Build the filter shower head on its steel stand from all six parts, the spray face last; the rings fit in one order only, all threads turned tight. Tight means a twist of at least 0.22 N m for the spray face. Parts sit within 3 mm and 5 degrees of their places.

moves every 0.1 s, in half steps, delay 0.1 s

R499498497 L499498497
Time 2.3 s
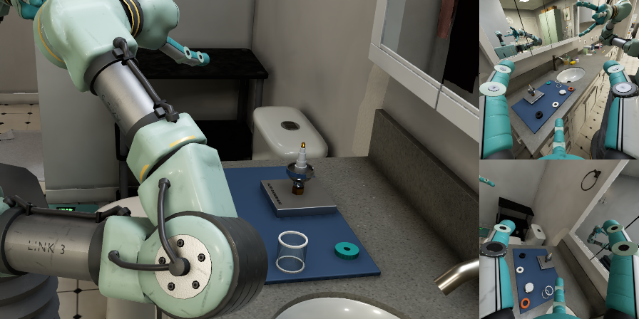C525 R482547469533507594594501466142t500418647i571541647m429541647e498584370 L422575562580507440446463424142t500582647i571459647m429459647e356637584

B501499496
B504496485
B507491470
B510487456
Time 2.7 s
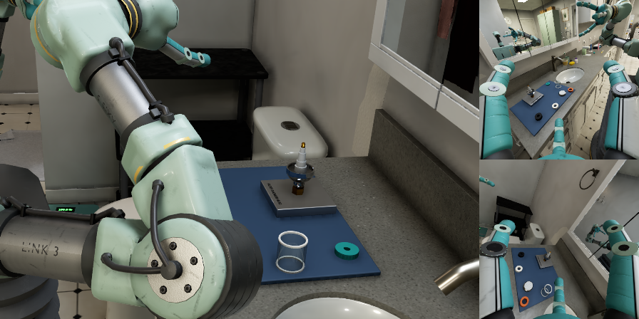C525 R484547465538507592593500462142t500418647i571541647m429541647e497584364 L428576560577506437443462427142t500582647i571459647m429459647e364637584

B513484444
R501498491 B516481435
B517479429
B517478426
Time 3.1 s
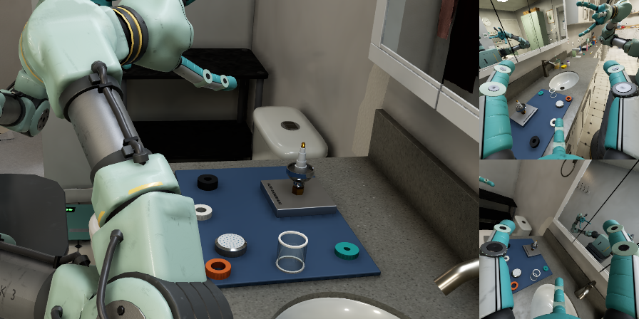C525 R495548440554507584584501446142t500418647i571541647m429541647e488584339 L457575544564507424431462438142t500582647i571459647m429459647e398637581

B517478426
B516479430
L495496497 B514481437
B512484447
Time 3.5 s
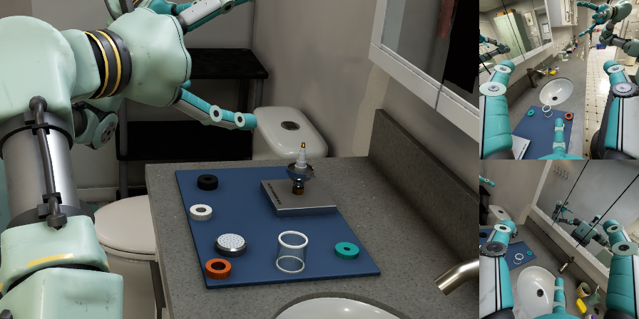C525 R501548411570507571571501430142t500418647i571541647m429541647e473584315 L485575521547507412420462454142t500582647i571459647m429459647e434637569

B510488459
B507493473
B503497488
hold
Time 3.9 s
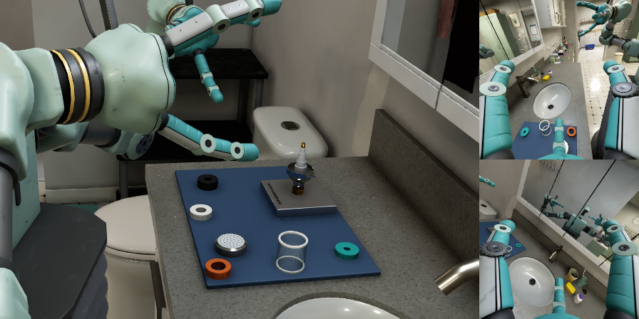C525 R501548399576507565565501424142t500418647i571541647m429541647e465584305 L495575509539507408416463461142t500582647i571459647m429459647e449637562

hold
hold
hold
hold
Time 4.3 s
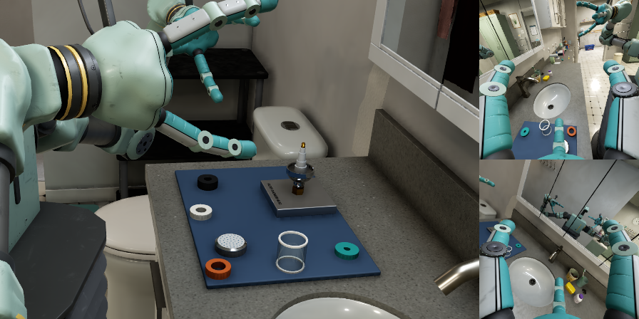C525 R501547400576507565565501424142t500418647i571541647m429541647e465584306 L494575510539507408416463461142t500582647i571459647m429459647e449637563

hold
hold
hold
L500506488507500504500t500497500i497502500m503502500
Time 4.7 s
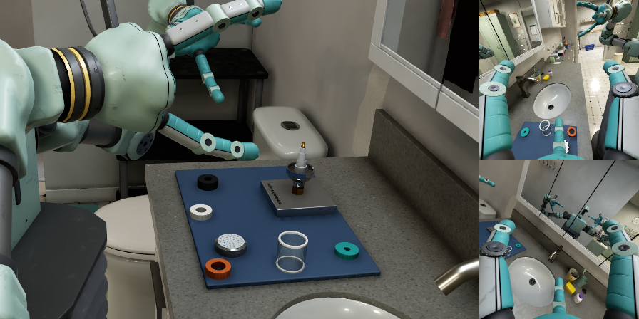C525 R501547400576507565565501424142t500418647i571541647m429541647e465584306 L495575510539507408416463461142t500582647i571459647m429459647e449637562

L501516478514498508500t500488500i490506500m510506500
L505534468525498512500t500488500i490506500m510506500
L505550464534496517500t500490500i490505500m510505500
L505566464539496520500t500493500i490505500m509505500
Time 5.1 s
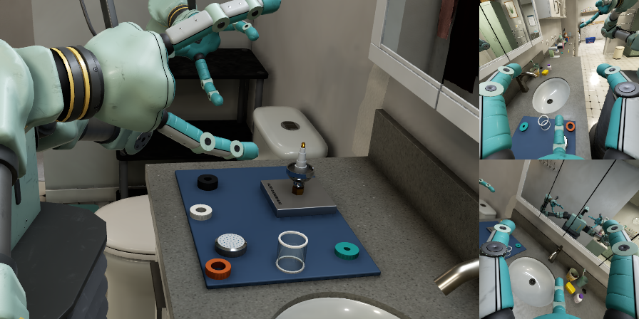C525 R501547400576507565565501424142t500418647i571541647m429541647e465584306 L496581506539520410419462456123t500570647i560465647m440465647e447633565

L506574466541496521500t500494500i490506500m510506500
L505580468541496521500t500495500i491506500m509506500
L504582470541496521500t500494500i491506500m509506500
L503582471542496520500t500493500i490506500m510506500
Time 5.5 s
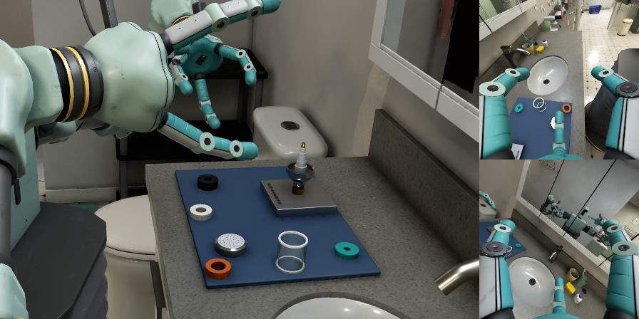C525 R501547400576507565565501424142t500418647i571541647m429541647e465584306 L497595500537546419425464445102t500563647i549472647m450472647e442626570

L504582472542496520500t500492500i490506500m510505500e491442520
L504582472541496521500t500492500i496502500m509505500
L504584472539496520500t500492500i496502500m504502500e510432510
L503584474539494520500t500492500i497502500m503502500e533454498
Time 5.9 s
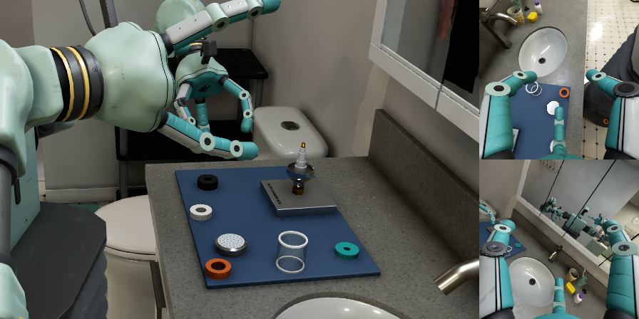C525 R501547400576507565565501424142t500418647i571541647m429541647e465584306 L498611496531569434431469435082t500553647i542476647m460477647e441615573

L502584476539494520500t500492500e557482485
R498498499 L503584474541496521500t500498499i494503499m506504499e582502471
L504584472541496521500t500489498i482510496m517510496e592512461
L504586470541496521500t500496499i496502499m504502499e597516452
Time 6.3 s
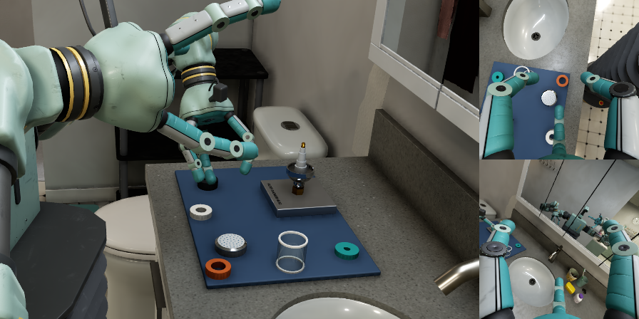C525 R501547400576507565565501424142t500418647i571541647m429541647e465584306 L499626492523585453436477427067t500546646i534480646m466481646e453613569

L504586470542496520500t500499501i504498501m495497501e596516447
L504584470542496520500t500503501m490494502
L504582470541496521500
L504576472541496521500
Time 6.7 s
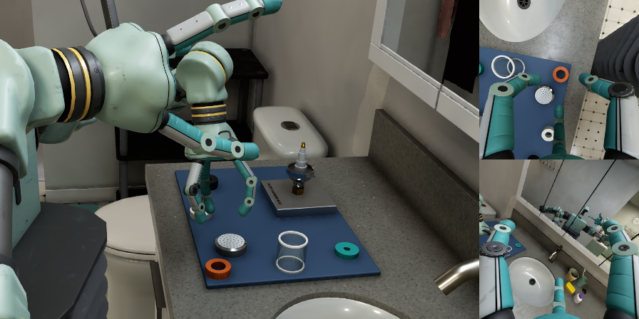C525 R501548400576507565565501424142t500418647i571541647m429541647e465584306 L500642488513596476440488421071t500544647i537479647m463479647e469615560

L504568472541496521500
L504550477534496517500
L503534483527498513500
L499518490517498507500
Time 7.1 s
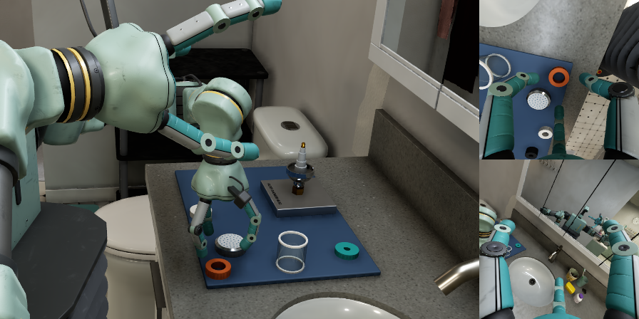C525 R501548400576507565565501424142t500418647i571541647m429541647e465584306 L501652484501600497443498418072t500544647i538478647m462478647e481615550

L498506496
hold
hold
hold
hold
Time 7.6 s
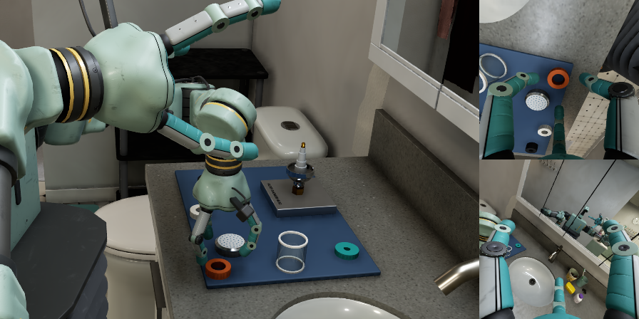C525 R501548400576507565565501424142t500418647i571541647m429541647e465584306 L501653484500600500443500418072t500544647i538478647m462478647e483614548

hold
L497498501
L496496500
hold
hold
L497496501
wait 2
L500514500t500495500i495503500m505502500e497500505
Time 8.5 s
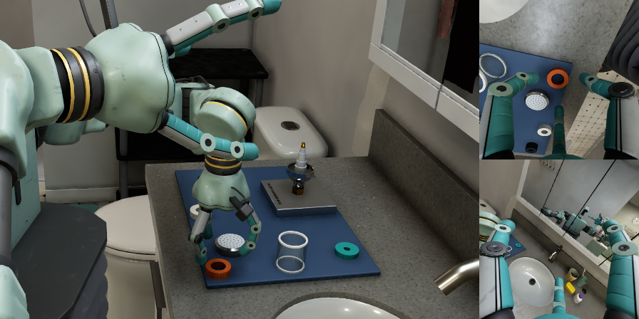C525 R501548400576507565565501424142t500418647i571541647m429541647e465584306 L501653484500600500443500418072t500544647i538478647m462478647e483614548

L502530501e494502506
L502544501t500495500m504503500
L500544500t500495500i495503500m504503500
L497536501t500498499i497501499m502502499
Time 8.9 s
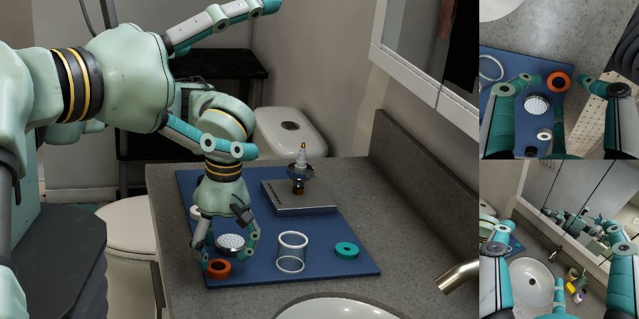C525 R501548400576507565565501424142t500418647i571541647m429541647e465584306 L501658484500600500443500418062t500539647i534481647m466480647e482615549

L497524501t500493499i491505498m509505498
Lt500497499i496502499m503502499
Lt500492499i490506498m509505498
Lt500501501i503498501m498499501
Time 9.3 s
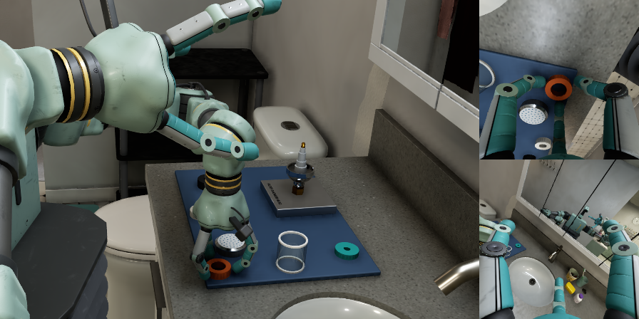C525 R501548400576507565565501424142t500418647i571541647m429541647e465584306 L501662484500600500443500418049t500534646i527484646m472484646e481617549

Lt500498501i499501501m501501501
Lt500497501i498501501m502501501
Li497502500
Lt500495500i496502500m504502500
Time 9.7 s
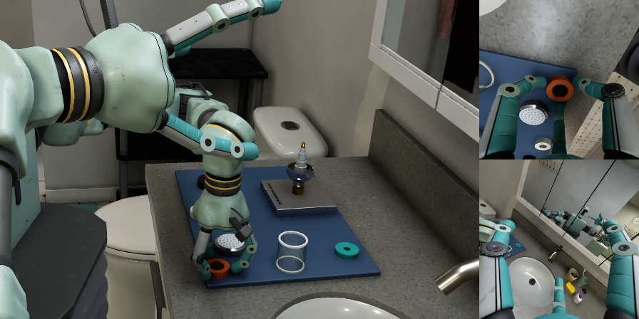C525 R501548400576507565565501424142t500418647i571541647m429541647e465584306 L501662484500600500443500418043t500530647i525486646m474485646e481617549

Lt500499500i496502500m501500500
Lt500496499i495503499m504502499
Lt500491496i489507495m512507495
Lt500485494i483510491m519511492
Lt500485494i482511490m519511491
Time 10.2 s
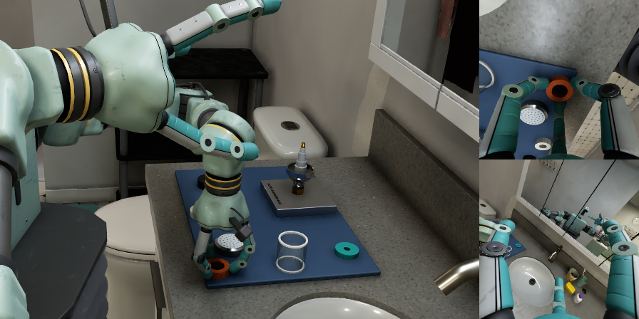C525 R501548400576507565565501424142t500418647i571541647m429541647e465584306 L501662484500600500443500418039t500528646i523487646m476486646e481617549

Li482510491
Li483510492
hold
hold
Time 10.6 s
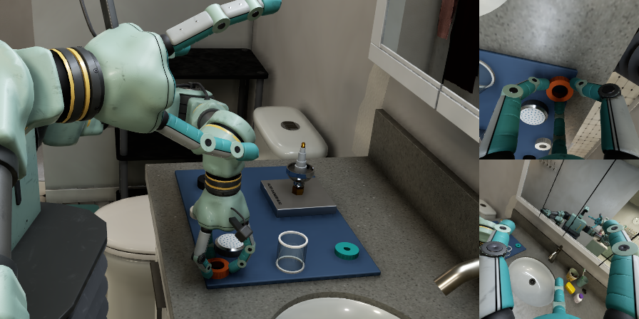C525 R501548400576507565565501424142t500418647i571541647m429541647e465584306 L501662484500600500443500418037t500527646i522487646m476487646e481617549

L501474503
L505450512
L520428537
L536422565
L550426589
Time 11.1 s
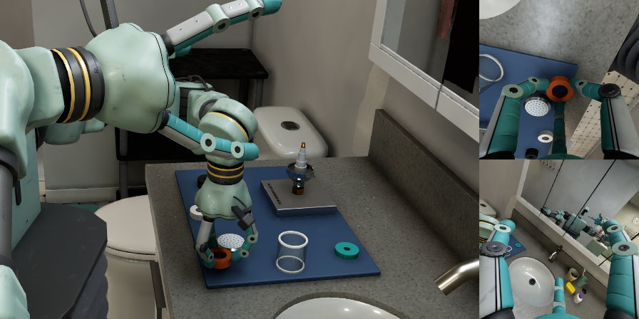C525 R501548399576507565565501424142t500418647i571541647m429541647e465584306 L503654487500600500443500418037t500527646i522487646m476487646e480610553

L556432599
L559438606
L561442607
L561446610
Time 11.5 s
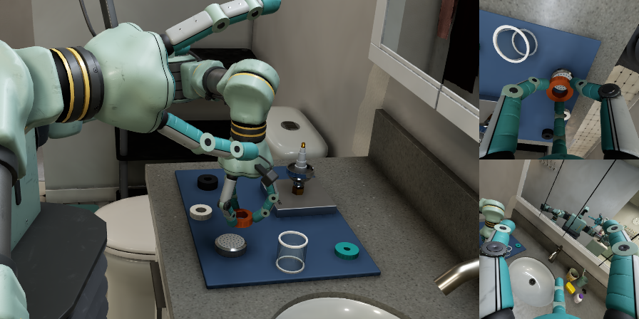C525 R501548400576507565565501424142t500418647i571541647m429541647e465584306 L513643504500600500443500418037t500527646i522487646m476487646e472600560

L561448610
L562450608
L561452610
L562454608
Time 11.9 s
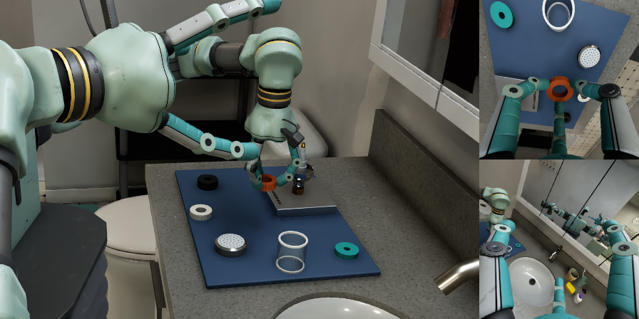C525 R501548400576507565565501424142t500418647i571541647m429541647e465584306 L524635523500600500443500418037t500527646i522487646m476487646e468593562

L563456611
L562460608e520454482
L558466603e522456478
L547476583e523460476
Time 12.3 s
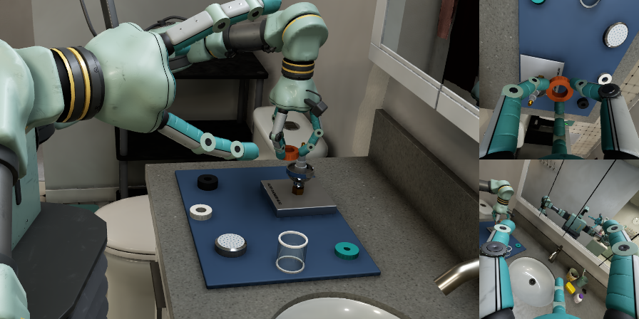C525 R501548400576507565565501424142t500418647i571541647m429541647e465584306 L535628543499600499443499418037t500527646i522487646m476487646e470586560

L534484561i484511492m519509491e519470479
L518492533
L507494516
hold
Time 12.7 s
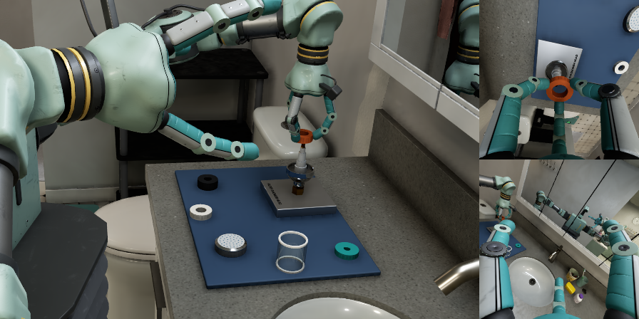C525 R501548400576507565565501424142t500418647i571541647m429541647e465584306 L541626553500600500443500418037t500527646i522488646m476486646e472582558

hold
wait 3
L498498496i483510492m517510492
hold
L498496496
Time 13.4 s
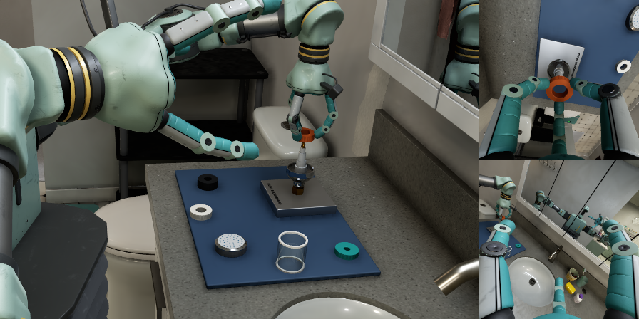C525 R501548400576507565565501424142t500418647i571541647m429541647e465584306 L541626553500600500443500418037t500527646i522487646m476487646e472582558

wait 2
L498502499
L500510500
L500524500
L498534499
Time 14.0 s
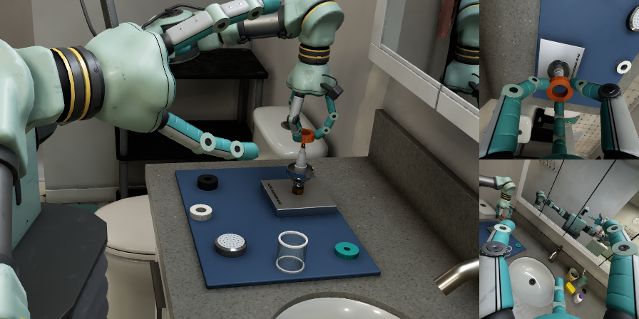C525 R501548400576507565565501424142t500418647i571541647m429541647e465584306 L541627553500600500443500418037t500527646i522487646m476487646e472583558

L498546499
L497556498
L497554498
L497548498
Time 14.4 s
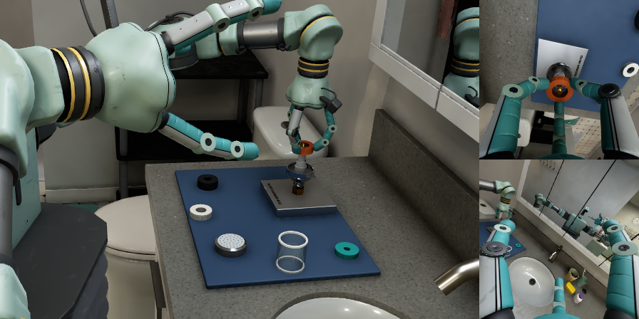C525 R501548400576507565565501424142t500418647i571541647m429541647e465584306 L541636553500600500443500418037t500527646i522487646m476487646e472588559

L498538499
L498528499
L497516498
hold
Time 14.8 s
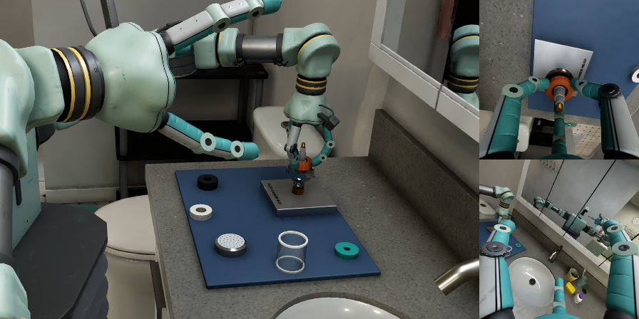C525 R501548400576507565565501424142t500418647i571541647m429541647e465584306 L541643553500600500443500418037t500527646i522487646m476487646e471591560

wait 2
Lt500489496i487507494m513508494
Lt500496499i495503499m505503499
Lt500501500i501500500m499500500
Lt500502500i502499500m498499500
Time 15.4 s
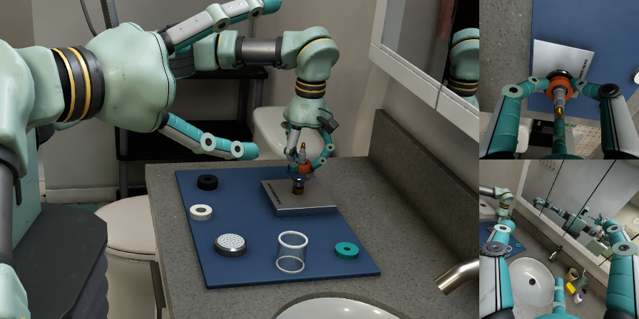C525 R501548400576507565565501424142t500418647i571541647m429541647e465584306 L541643553500600500443500418039t500528646i523487646m476486646e471591560

Lt500502500
hold
L498492499t500503500i503499500m497498500
L498474499t500506500i506497500m496497500
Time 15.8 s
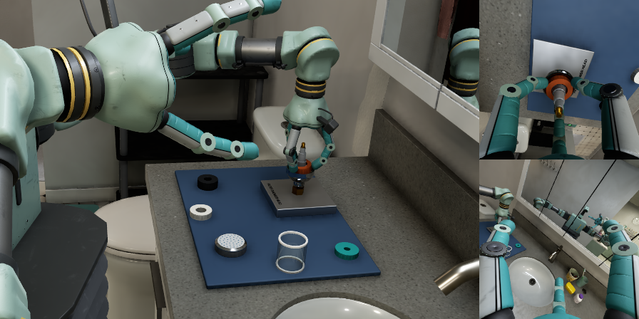C525 R501548400576507565565501424142t500418647i571541647m429541647e465584306 L541643553500600500443500418043t500530646i525486646m474485646e471591560

L495448497m496497500
L482418492i505497500m497498500
L463404483
L431422472
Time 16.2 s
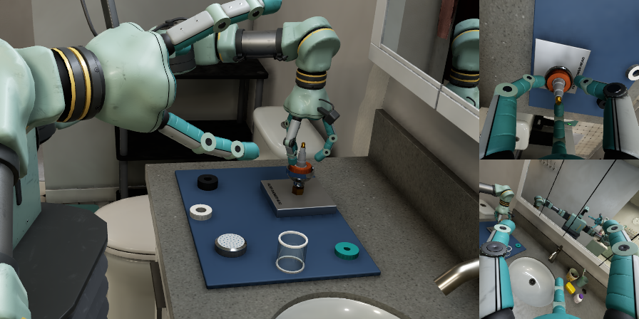C525 R501548400576507565565501424142t500418647i571541647m429541647e465584306 L540634553500600500443500418054t500536646i531483646m470482646e470586560

L405454461
L389498456
L387528455
L390550455
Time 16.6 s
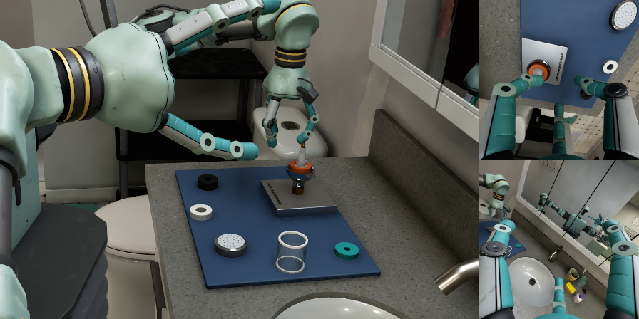C525 R501547400576507565565501424142t500418647i571541647m429541647e465584306 L525628546501600501443501418056t500536646i532482646m469482646e458587568

L393562457
L397570459
L400574458
L405574461
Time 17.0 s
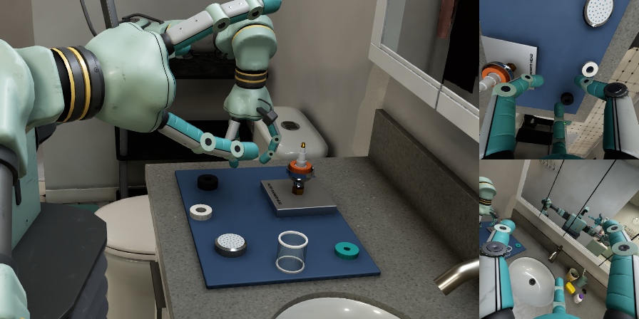C525 R501548400576507565565501424142t500418647i571541647m429541647e465584306 L507639539500600501443501418056t500536646i532482646m469482646e445594573

L411572462
L429558471
L448542479
L470522487
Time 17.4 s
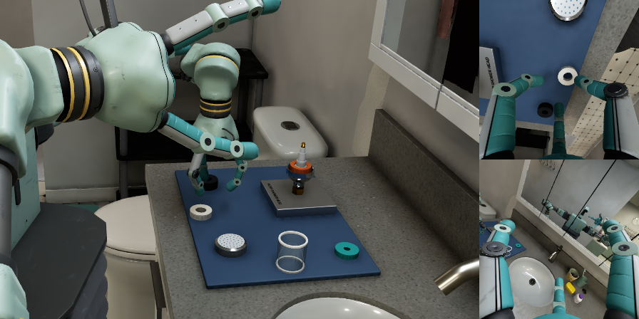C525 R501547400576507565565501424142t500418647i571541647m429541647e465584306 L493651533500600501443501418056t500536646i532482646m469482646e437597575

L485510494
hold
hold
hold
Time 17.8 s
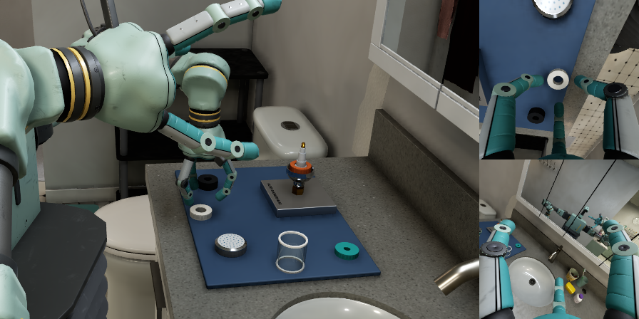C525 R501548400576507565565501424142t500418647i571541647m429541647e465584306 L491654532500600500443500418056t500536646i532482646m469482646e436597576

hold
hold
hold
L500496500
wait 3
L497514501
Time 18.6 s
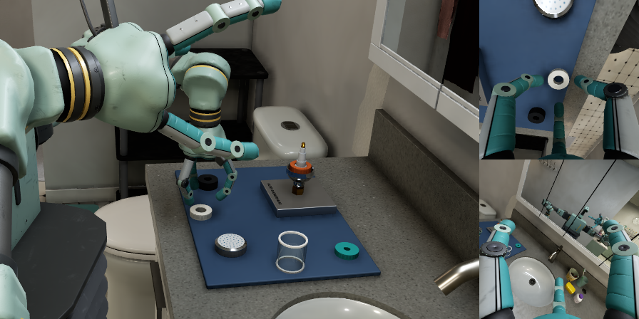C525 R501548400576507565565501424142t500418647i571541647m429541647e465584306 L491653532500600500443500418056t500536646i532482646m469482646e436597576

L499530502t500496499i495503499m504503499
L499542502t500499500i499501500m501501500
L497544501t500495499i494503499m506503499
L498534499t500501501i501499501m499499501
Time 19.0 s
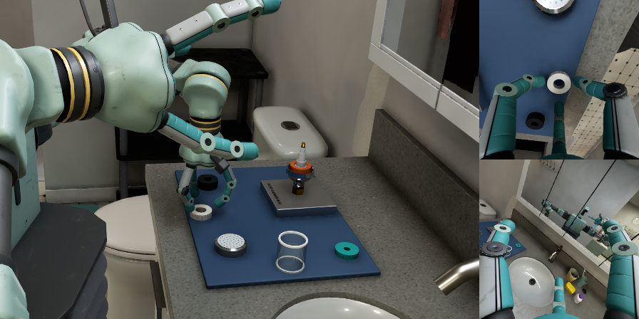C525 R501548400576507565565501424142t500418647i571541647m429541647e465584306 L491660533500600500443500418050t500534646i529484646m471484646e436598576

L497522498
hold
L498502499
hold
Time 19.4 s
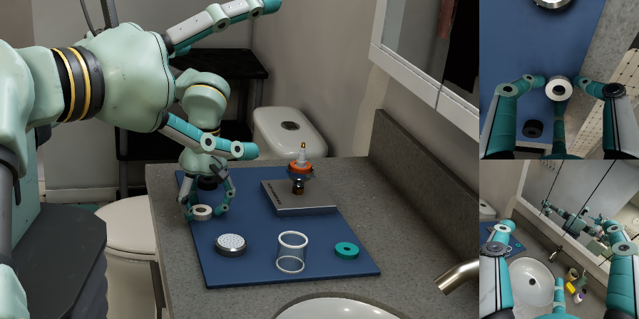C525 R501548400576507565565501424142t500418647i571541647m429541647e465584306 L491663532500600500443500418053t500534647i530483647m471483646e436599576

Lt500495500i496502500m503502500
Lt500494500m504502500
Li495503500m504502500
Lt500494500i496503500m504502500
Lt500494500i496503500m504502500
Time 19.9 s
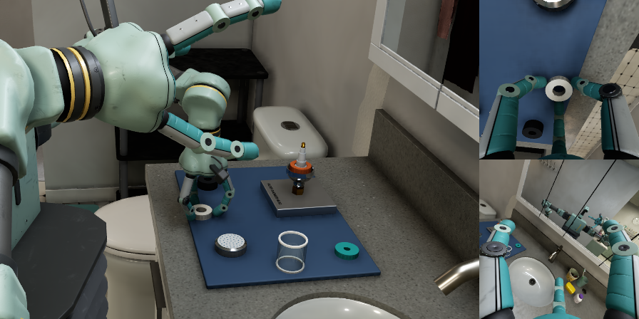C525 R501548400576507565565501424142t500418647i571541647m429541647e465584306 L491663533500600500443500418043t500529647i526485647m474485646e436599576

Lt500499500i499500500m501501500
Lt500495498i492504497m507505498
Lt500489495i485509493m514509494
Lt500484493i480512490m520512490
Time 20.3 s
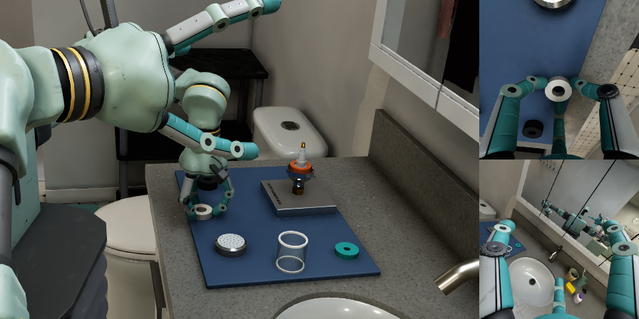C525 R501548400576507565565501424142t500418647i571541647m429541647e465584306 L491663533500600500443500418039t500527647i524486646m475486647e436599576

hold
Lm519510491
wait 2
L502474501
L511448504
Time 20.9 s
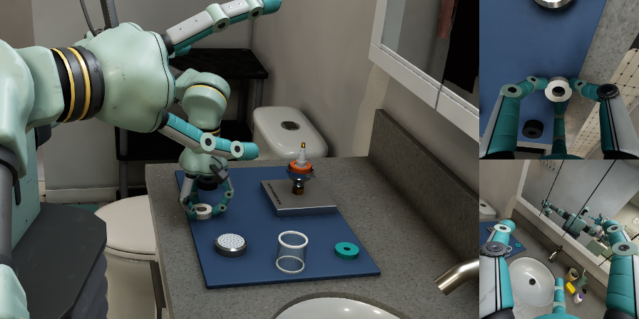C525 R501548400576507565565501424142t500418647i571541647m429541647e465584306 L491663533500600500443500418038t500526646i524486646m476486646e436599576

L536424514
L562414524
L585410533
L596410537
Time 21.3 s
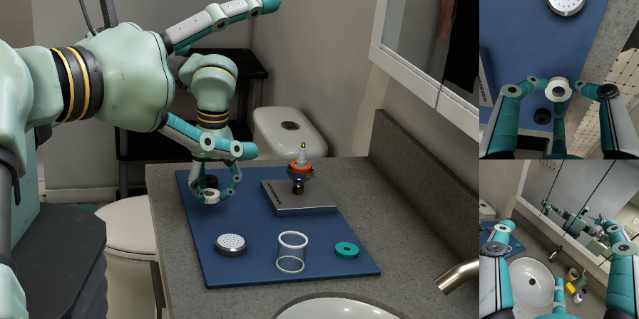C525 R501547400576507565565501424142t500418647i571541647m429541647e465584306 L498651536500600500443500418038t500526646i524486646m476486646e441596574

L600414539
L601420540
L603426541
L606430541
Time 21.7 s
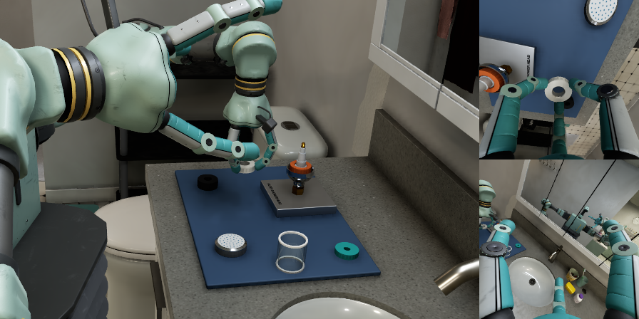C525 R501548400576507565565501424142t500418647i571541647m429541647e465584306 L516637543500600500443500418038t500526646i524486646m476486646e454591570

L609440543
L606450541
L587470537501500498500m519509491
L565484528
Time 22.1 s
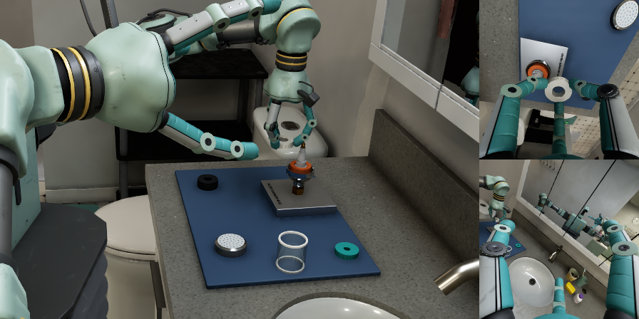C525 R501548400576507565565501424142t500418647i571541647m429541647e465584306 L534627550499600500443499418038t500526646i524486646m476486646e468584561

L537494517
hold
hold
hold
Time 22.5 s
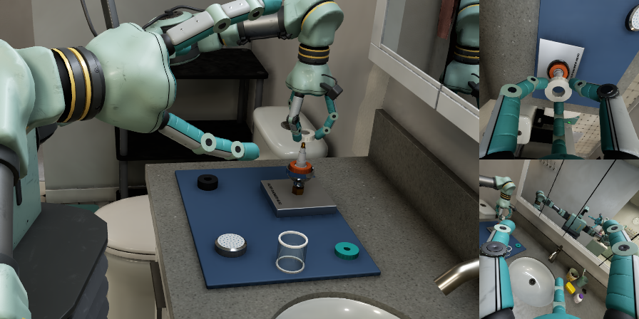C525 R501548400576507565565501424142t500418647i571541647m429541647e465584306 L541626553500600500443500418038t500526646i524486646m476486646e472583558

hold
hold
L497508498
L497520498
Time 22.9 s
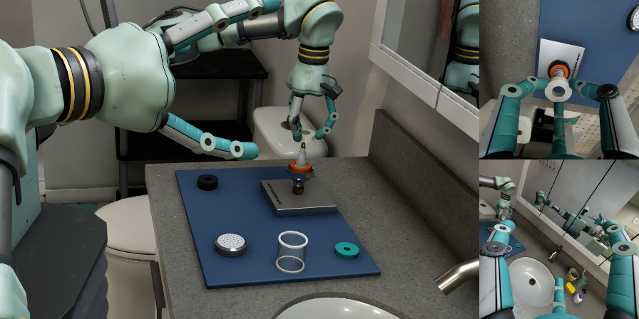C525 R501548400576507565565501424142t500418647i571541647m429541647e465584306 L541627553500600500443500418038t500526646i524486646m476486646e472584558

L495540497
L497552498
L497554498
L498550499
